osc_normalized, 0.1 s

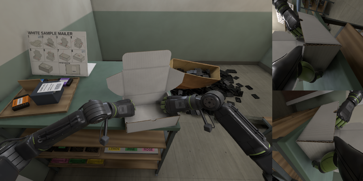R 507 -155 871, 61 8 -79, -14 99 0, 13, tips 15 32 125, 21 60 125, 4 60 125, -13 61 122, -28 63 109. L 474 62 876, 61 12 -79, -18 98 0, 16, tips 14 -30 125, 21 -61 126, 4 -60 125, -12 -61 121, -27 -63 109. Base. Head 1 42. Camera 101 3 1359, 74 2 -67, 2 -100 0

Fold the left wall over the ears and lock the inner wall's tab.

[-0.002, 0.000, 0.001, 0.000, 0.000, 0.000, 1.00, 0.000, 0.000, 0.000, 0.000, 0.000, 0.000, 0.000, 0.000, 0.000, 0.000, 0.000, 0.000, 0.000, 0.000, 0.000, -0.005, 0.000, -0.018, 0.000, 0.000, 0.000, 0.74, 0.005, -0.010, -0.005, 0.000, 0.000, 0.000, 0.000, 0.000, 0.000, 0.000, 0.000, 0.000, 0.000, 0.000, 0.000, 0.000, 0.000, 0.000, 0.000, 0.000]
